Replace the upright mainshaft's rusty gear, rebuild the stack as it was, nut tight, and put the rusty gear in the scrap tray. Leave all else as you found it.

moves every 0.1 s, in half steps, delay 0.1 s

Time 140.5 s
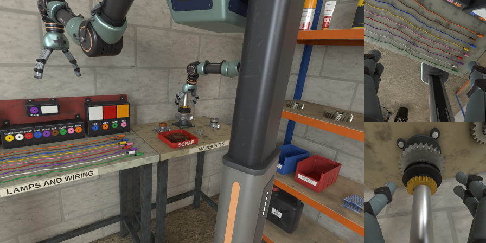C517 R509574578486592536407500463096t500443646i512556647m488556647e578508507 L384527465500600500560500580126t500575645i512426647m488426647e442495417

R456532417
R446538425496500502500
R436542435496500502500
R431544444496500500500
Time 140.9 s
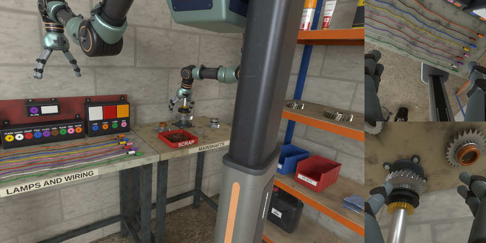C517 R500580561485593533407498463102t500440646i512559647m488559647e571515494 L384527465500600500560500580126t500575645i512426647m488426647e442495417

R429542456
R433538468498500501500
R446528479
R464518488498500501500
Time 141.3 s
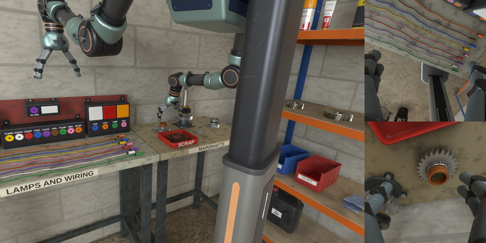C517 R485590552485594531407497464102t500440646i512559647m488559647e555520485 L384527465500600500560500580126t500575645i512426647m488426647e442495417

R484508495
hold
R504498498
hold
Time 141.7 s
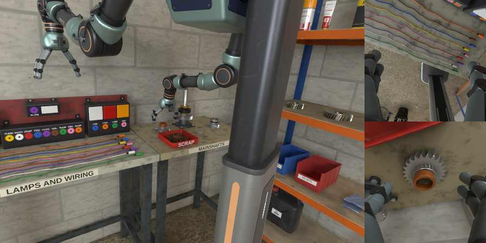C517 R479593550485594530407497464102t500440646i512559647m488559647e549520484 L384527465500600500560500580126t500575645i512426647m488426647e442495417

hold
hold
R500500500
hold
hold
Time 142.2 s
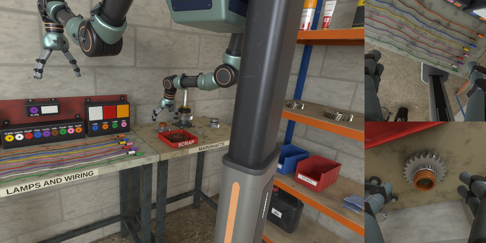C517 R479593550485594530407497464102t500440646i512559647m488559647e549520484 L384527465500600500560500580126t500575645i512426647m488426647e442495417

hold
R501518506
R498540513
R494554519
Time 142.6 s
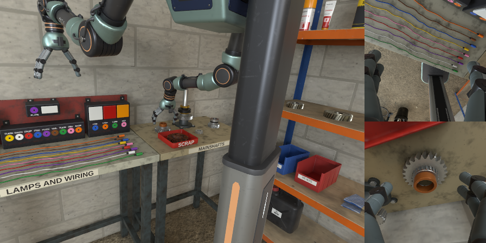C517 R479596551485594530407497464102t500440646i512559647m488559647e549519485 L384527464500600500560500580126t500575645i512426647m488426647e442495417

R492554520t500505500i500496500m500497500
R495544516t500513500i500488500m500489500
R498528508i500488500
R499510503i500488500m500489500
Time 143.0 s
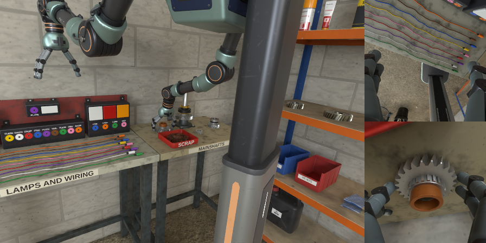C517 R478607556485594530407497464089t500447646i512553646m488553647e542517490 L383527465500600500560500580126t500575645i512426647m488426647e442495417

R502502499t500498500i500496500m500498500
Rt500509501i500489501m500491501
Rt500521500i500481500m500483500
Rt500526498i500479499m500481499
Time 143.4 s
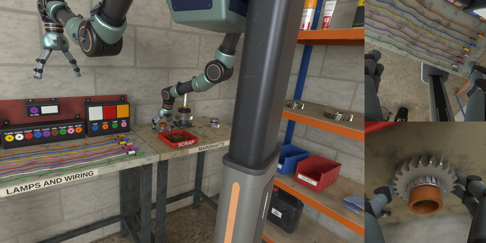C517 R477608556485594530407496464086t500447646i512550646m488550647e540517491 L384527464500600500560500580126t500575645i512426647m488426647e442495417

Rt500529496i500476498m500478498
Rt500529496i500475498m500477498
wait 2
R504498500
R504494500
R504492500
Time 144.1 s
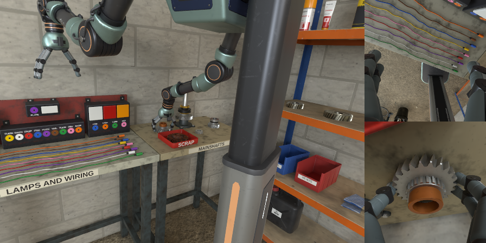C517 R477608556484594530407496464084t500449646i512550646m488550647e541517491 L384527464500600500560500580126t500575645i512426647m488426647e442495417

R502488499
R502486499
R499480498
R499472498
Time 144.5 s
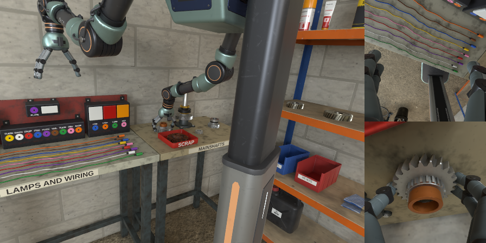C517 R478607556485594530407497464084t500449646i512549646m488549647e541517491 L383527465500600500560500580126t500575645i512426647m488426647e442495417

R499464498
R501454497
R500434496
R500426496
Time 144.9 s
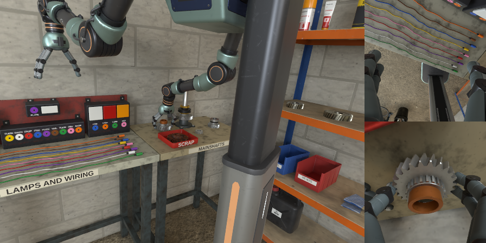C517 R478602556485594530407497464084t500449646i512549646m488549647e544518490 L384527465500600500560500580126t500575645i512426647m488426647e442495417

R501428497
R501428497
R501430497
R502428499
